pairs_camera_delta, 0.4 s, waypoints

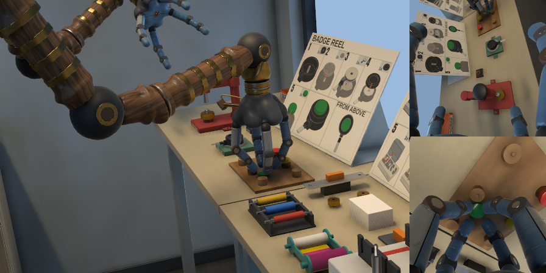R 144 67 1662, 11 95 30, 98 -15 11, 29, tips 0 -25 179, 24 0 179, 0 24 179, -24 0 179. L -85 -300 2039, 57 67 -47, -77 24 -59, 195, tips 0 110 179, 110 0 179, 0 -110 179, -110 0 179. Camera 621, -11 -95 -30

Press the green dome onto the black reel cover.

R: position x=+1 y=+9 z=+2 rotation rx=+0.1 ry=-0.8 rz=-0.2 grip=+2 thumb thumb_x=+0 thumb_y=-1 thumb_z=+0 index index_x=+1 index_y=+0 index_z=+1 middle middle_x=+0 middle_y=+1 middle_z=+1 ring ring_x=-1 ring_y=+0 ring_z=+1 | L: position x=+0 y=+0 z=+1 rotation rx=+0.1 ry=+0.0 rz=+0.0
